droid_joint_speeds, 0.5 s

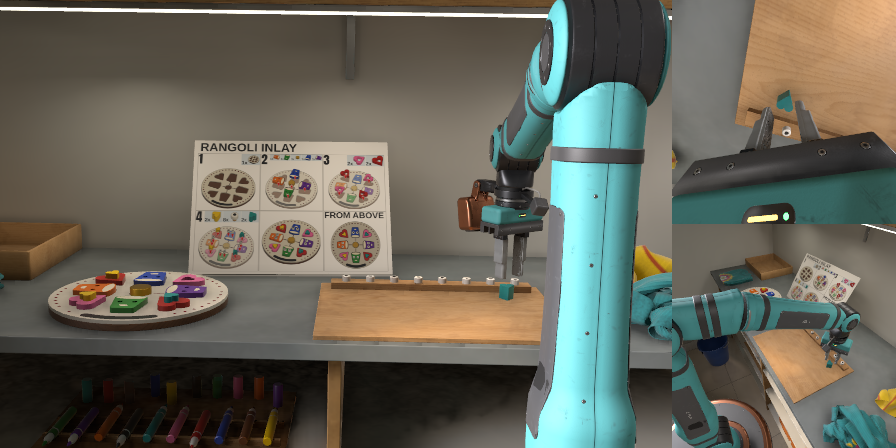R joints -19 -2 113 0 70 -36, 583 181 61, 0 0 -100, -82 57 0, 31. Camera -779 -64 404, 90 39 -19, 40 -92 2

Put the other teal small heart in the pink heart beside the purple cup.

[0.00, 0.02, 0.06, -0.01, -0.09, 0.03, 0.72]
